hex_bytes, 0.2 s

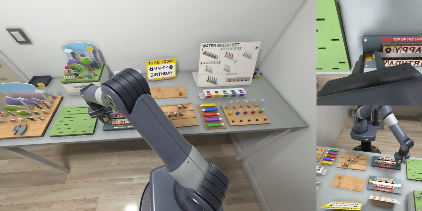R -302 644 405, 0 100 0, 94 0 34, 31. Base. Camera 685, 0 78 62, 100 0 0

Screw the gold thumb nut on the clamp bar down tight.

8068027FE7FE7FE8A5B8E800800800
